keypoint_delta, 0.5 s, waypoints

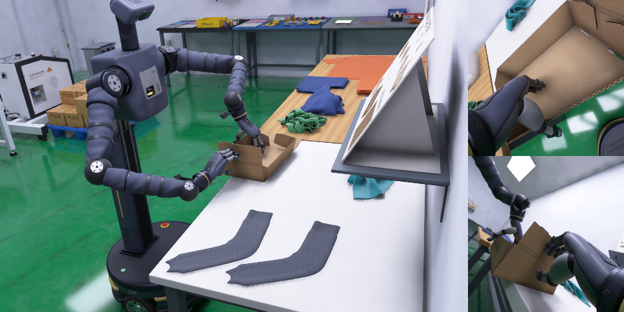R -66 701 1431, 64 42 64, 30 -91 29, 43, tips 15 19 124, 20 77 125, 4 76 125, -13 76 121, -27 78 109. L -1 746 1646, -19 98 10, -86 -22 47, 96, tips 16 8 123, 21 -106 124, 4 -107 125, -12 -107 121, -28 -105 102. Base. Camera 1575, -3 42 91, 100 8 0

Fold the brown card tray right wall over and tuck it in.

R529490506485510505487503513t500500500i501501501m500500500r500500500l500500500 L503512501491492504489502505t501499500i500501500m500496500r500500500 B500500500
